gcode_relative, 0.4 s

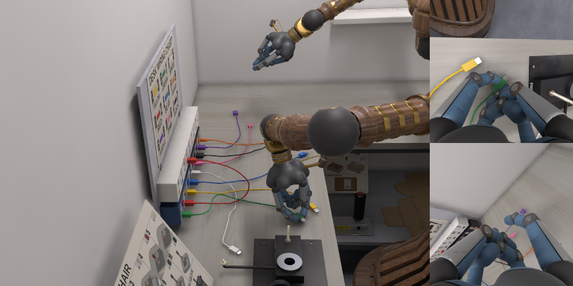R 701 -466 245, 78 5 -63, -63 -4 -78, 0, tips 0 27 136, 22 0 179, 0 -26 94, -23 1 179. L 512 227 23, -28 25 -93, -70 61 37, 0, tips 0 -27 137, 16 0 178, 0 26 94, -14 -1 176. Base. Camera 508 1443 962, 17 -86 -49, -98 -17 -6

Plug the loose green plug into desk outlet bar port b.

T2 G91 G1 X-0.5 Y-0.3 Z-2.1 A-0.1 B0.3 C-0.5 S0.0
